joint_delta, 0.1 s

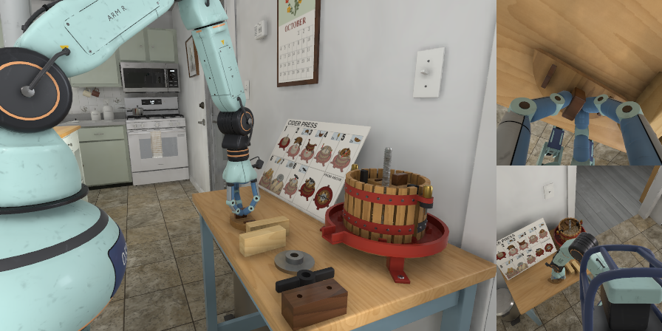R joints -23 42 115 -9 17 123, 413 176 41, 5 0 -100, -3 -100 0, 10, tips 0 -18 146, 7 8 143, -7 8 143. Torso joints 320. Base. Camera 149 -558 351, 35 91 -22, 93 -37 -2

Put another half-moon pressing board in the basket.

R500495501499504501490t500518491i495487493m506487493 B500500500
